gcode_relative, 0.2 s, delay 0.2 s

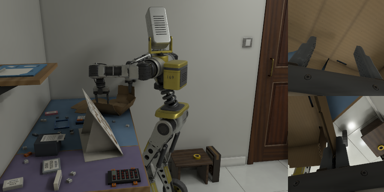R 379 -185 105, 0 8 -100, 10 -99 -8, 3. L 485 46 66, 0 -8 -100, -93 -38 3, 72. Base. Camera -650 1593 685, 43 -85 -29, -89 -45 -1

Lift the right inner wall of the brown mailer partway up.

T1 G91 G1 X-0.7 Y-0.4 Z-0.2 A0.0 B0.0 C-0.2 S0.0
T2 G91 G1 X9.6 Y18.1 Z4.2 A0.0 B1.1 C11.1 S60.7
